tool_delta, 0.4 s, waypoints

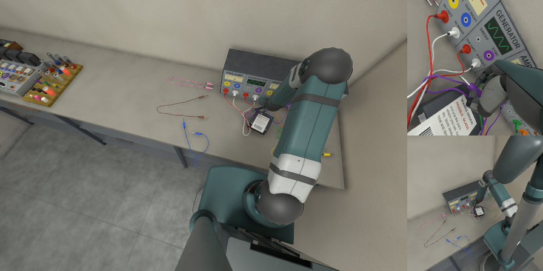R 353 803 533, 13 99 -6, 11 4 99, 2, tips 17 34 106, 19 58 108, 7 44 63. Base. Camera 1756, 0 91 41, 100 0 0

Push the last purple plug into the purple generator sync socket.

R499502493479481485498t502516491i503483489m500500501 B500500500
